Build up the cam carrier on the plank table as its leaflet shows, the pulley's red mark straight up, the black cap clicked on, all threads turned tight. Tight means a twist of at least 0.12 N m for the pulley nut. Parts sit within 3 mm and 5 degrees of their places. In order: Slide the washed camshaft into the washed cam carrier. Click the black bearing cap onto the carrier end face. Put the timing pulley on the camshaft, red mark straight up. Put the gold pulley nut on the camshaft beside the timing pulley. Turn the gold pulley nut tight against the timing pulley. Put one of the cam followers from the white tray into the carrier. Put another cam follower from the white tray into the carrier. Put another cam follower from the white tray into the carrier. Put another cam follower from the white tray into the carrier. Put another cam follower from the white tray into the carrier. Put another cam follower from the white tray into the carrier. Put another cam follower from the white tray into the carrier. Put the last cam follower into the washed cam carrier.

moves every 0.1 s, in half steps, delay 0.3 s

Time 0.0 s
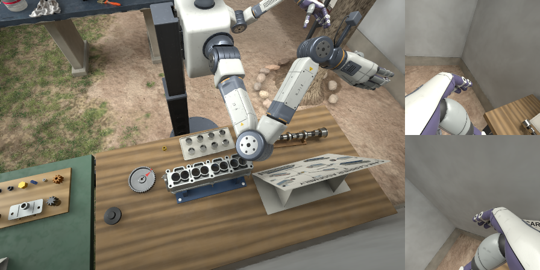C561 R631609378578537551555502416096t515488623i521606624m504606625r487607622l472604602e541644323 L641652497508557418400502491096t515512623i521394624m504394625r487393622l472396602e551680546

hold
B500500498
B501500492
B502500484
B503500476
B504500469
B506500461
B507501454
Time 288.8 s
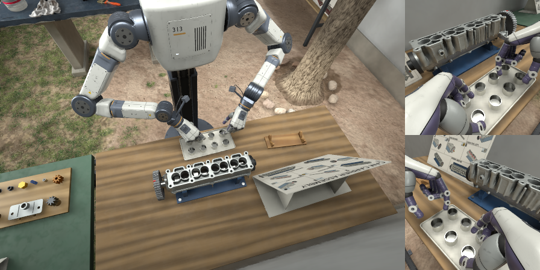C561 R497717376539586531562500422030t515515624i515578625m507544574r490540566l479539559e379670384 L528717384450587505510500600029t515484624i515423625m506457574r490460566l479461559e596665477

R499534498e505506504 L500532500
R500526500e506504501 L500524500
R500514500e503502501 L500516500
Re501502502
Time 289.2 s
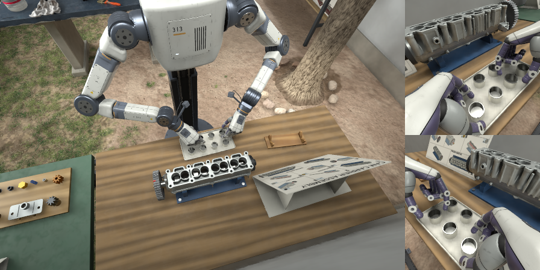C561 R497726376539586531562500422030t515515624i515578625m507544574r490540566l479539559e380672387 L527726385450587505510500600029t515484624i515423625m506457574r490460566l479461559e594668477

hold
hold
hold
Rt500506500i500495500 Lt500494500i500504500
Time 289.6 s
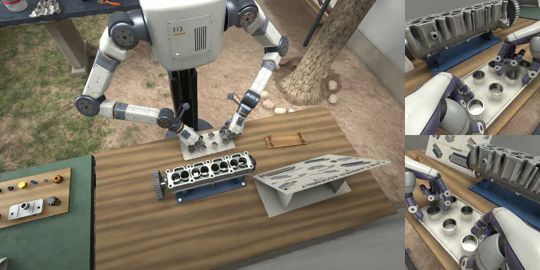C561 R497729376539586531562500422030t515515624i515578625m507544574r490540566l479539559e381673387 L527729385450587505510500600029t515484624i515423625m506457574r490460566l479461559e593669477

hold
Ri500495500 Li500504500
Rt500504500i500495500 Lt500496500i500504500
Rt500504500i500495500 Lt500496500i500504500
Ri500495500 Li500504500
Rt500504500i500499500 Lt500496500i500504500
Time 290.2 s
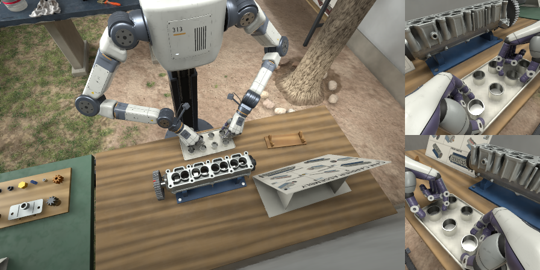C561 R497729376539586531562500422022t515521624i515573625m507544574r490540566l479539559e381673387 L527729385450587505510500600022t515479624i515426625m506457574r490460566l479461559e593669477

Ri501495499 Lt500499500i500501500
Rt501509498i502490497m500500497r500500498l500501498 Lt500494499i501506499m500499499r500499499l500500499
Rt501513497i502485496r500500497l501500497 Lt500491498i501510498m500500497r500500497l501500497
Rm500500497r500500497l501501497 Lt501490498m500500497
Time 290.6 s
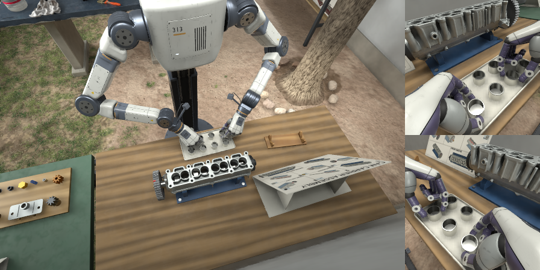C561 R497729376539586531562500422018t515524625i515570626m507544574r490540566l479539559e381673387 L527729385450587505510500600017t515476625i515429625m506457574r490460566l479461559e593669477

Rt501514497m500500497r500500497l501501497 Lt501489498i501511498m500500497r500500497l501499497
Rm500500497r500500497 Lm500500497r500500497l501500498
Rm500500497r500500497l500500498 Lt501488497i501511497m500500497l500500498
Rm500500497r500500497l500500498 Lm500500497r500500497l500500498
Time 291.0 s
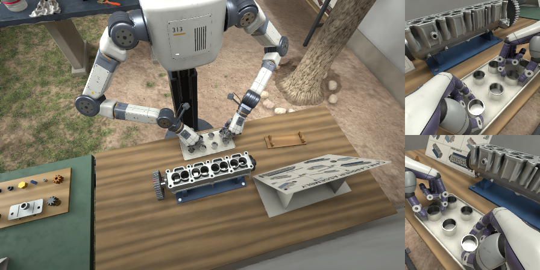C561 R497729376539587531562500422016t515524624i516568625m507544571r490540563l479539556e381673387 L527729385450587505510500600016t515475624i515431625m506457571r490460563l479461557e593669477

R500496500 L500496500i501512497m500500497l500500498
R500480500m500500497r500501497l500501498 L500480500t501488497m500500497r500499497l500499498
R500458500 L500458500m500500497l500499498
R500434500 L500432500t501487497i502513497m500499498
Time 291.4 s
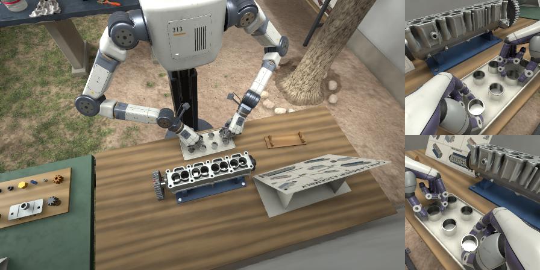C561 R497729376539587531562500422016t515524624i515568625m507544567r490540559l479540554e381673387 L527729385450587505510500600015t515474624i515431625m506457567r490460560l479460554e593669477

R500414500m500501498r499501499l500501499 L500414500r500499499l500499499
R500398500e495476468 L500396500m500499499l500499499
R501388497e498476462 L501388497t501486497i502514497m500499499r500499499
R503384489t502514496r500501499e505476455 L504384491r499499499
